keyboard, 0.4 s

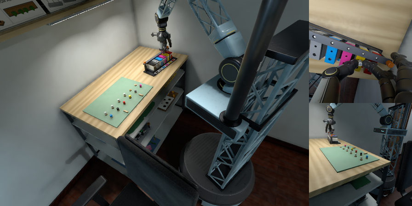R 21 673 1329, 2 100 5, 38 -5 92, 7, tips 0 -17 176, 30 94 176, 0 13 178, -30 95 176. Base. Camera 1606, -7 70 71, 100 9 0

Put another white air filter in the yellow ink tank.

> d1 f5 x7
